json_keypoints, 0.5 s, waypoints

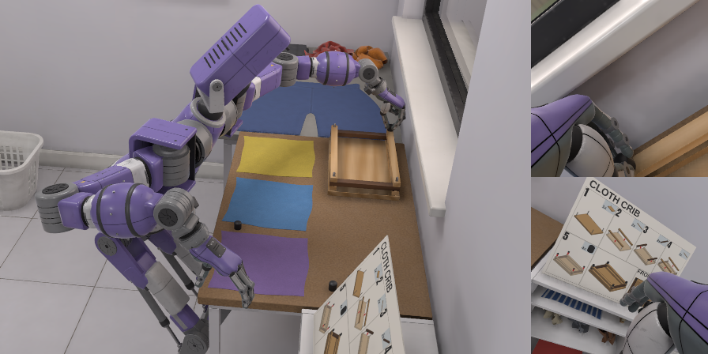R 335 -467 203, 0 0 -100, 100 0 0, 96, tips 15 -12 123, 21 106 124, 4 106 125, -13 107 122. L 503 658 92, 1 0 -100, -96 -29 -1, 8, tips 17 -34 124, 25 -54 124, 4 -59 126, -10 -43 56. Base. Camera 766 -1519 1209, -26 80 -53, 94 33 3
{"right": {"points": [334.9, -467.1, 322.7, 277.1, -467.2, 202.6, 393.1, -467.1, 202.7], "thumb": [15.0, -12.0, 123.1], "index": [21.1, 105.7, 124.2], "middle": [4.0, 106.3, 125.3], "ring": [-12.5, 106.7, 121.6]}, "left": {"points": [502.1, 657.3, 211.8, 490.1, 653.7, 91.6, 516.7, 661.8, 91.9], "thumb": [17.0, -33.9, 123.9], "index": [25.4, -54.0, 124.3], "middle": [4.5, -59.3, 125.7], "ring": [-10.1, -42.7, 55.8]}, "base": [0.0, 0.0, 0.000]}

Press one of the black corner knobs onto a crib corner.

{"right": {"points": [336.3, -465.5, 323.0, 278.3, -465.8, 203.0, 394.3, -465.7, 203.0]}, "left": {"points": [503.5, 658.7, 196.7, 494.1, 656.1, 76.7, 513.2, 661.9, 76.7], "thumb": [22.0, -76.8, 98.9], "index": [19.1, -35.3, 114.5], "middle": [4.4, -35.3, 111.7], "ring": [-10.0, -42.3, 55.8]}}
